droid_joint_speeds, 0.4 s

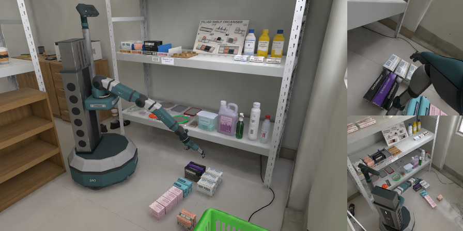R joints 11 105 29 11 27, 769 -109 250, 7 27 -96, 84 -54 -8, 96, tips 15 -36 106, 21 130 107, 4 130 108. Torso joints 312. Base. Camera 683 -1653 1253, -4 92 -40, 100 4 -1

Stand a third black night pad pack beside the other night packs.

[0.00, 0.03, -0.05, 0.02, 0.00, 0.00, 0.000, 0.000, 0.000, 0.000, 0.000, 0.000, 0.000, 0.000, 0.000, -0.090, 0.000, 0.000, 0.000]
